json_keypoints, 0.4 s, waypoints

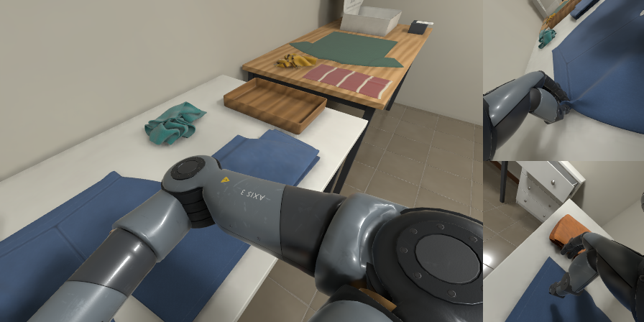R 209 302 854, 0 1 -100, -30 95 1, 69, tips 17 4 124, 27 88 125, 6 91 124, -16 88 121. L 631 301 817, 2 -6 -100, -47 88 -6, 0, tips 17 -42 121, 25 -58 124, 6 -58 124, -13 -54 121. Base. Head -35 42. Camera 117 -48 1318, 61 -43 -67, -57 -82 0
{"right": {"points": [209.4, 301.2, 973.7, 222.4, 259.8, 853.4, 195.5, 344.1, 854.0], "thumb": [17.2, 4.3, 123.6], "index": [27.3, 88.0, 124.8], "middle": [5.6, 90.5, 124.5], "ring": [-16.3, 88.4, 121.0]}, "left": {"points": [629.0, 308.0, 936.7, 626.8, 310.1, 816.4, 636.1, 292.4, 817.5], "thumb": [17.2, -42.2, 121.3], "index": [24.5, -58.4, 124.1], "middle": [5.6, -57.7, 123.7], "ring": [-13.2, -53.8, 121.2]}, "base": [0.0, 0.0, 0.000], "head": [-0.610, 0.735]}

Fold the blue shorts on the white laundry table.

{"right": {"points": [201.9, 314.3, 947.9, 213.9, 276.1, 828.9, 191.4, 346.9, 827.0], "thumb": [17.2, 10.6, 123.6], "index": [27.2, 81.8, 124.8], "middle": [5.6, 82.0, 124.5], "ring": [-16.0, 80.2, 121.0]}, "left": {"points": [629.8, 307.5, 933.2, 627.3, 309.8, 812.8, 636.6, 292.1, 813.9], "thumb": [21.3, -68.4, 107.9], "index": [22.5, -39.6, 116.1], "middle": [5.6, -50.5, 120.1], "ring": [-13.2, -53.6, 121.2]}, "base": [-0.3, 0.0, 0.000], "head": [-0.608, 0.735]}
